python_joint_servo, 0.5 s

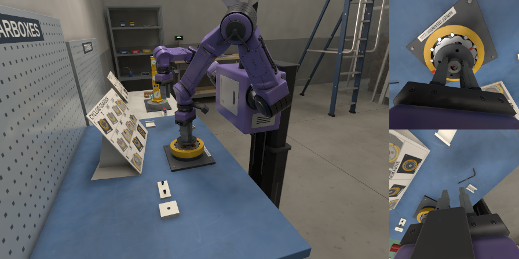R joints 146 69 53 127 77 114 -120, 380 -260 202, 0 0 -100, -71 -71 0, 26. L joints 152 8 42 126 -23 -50 34, 345 50 95, 0 0 -100, 70 71 0, 30. Torso joints 719. Base. Camera 531 894 514, -23 -88 -41, -96 27 -3
right.servo_j([2.555, 1.199, 0.931, 2.213, 1.345, 1.987, -2.099])
right.gripper.move(0.026)
left.servo_j([2.660, 0.132, 0.741, 2.201, -0.397, -0.880, 0.590])
left.gripper.move(0.030)
torso.move(0.719)
base.move(0.000, 0.000, 0.000)

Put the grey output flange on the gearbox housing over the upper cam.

left.servo_j([2.651, 0.121, 0.733, 2.202, -0.407, -0.857, 0.593])
left.gripper.move(0.045)
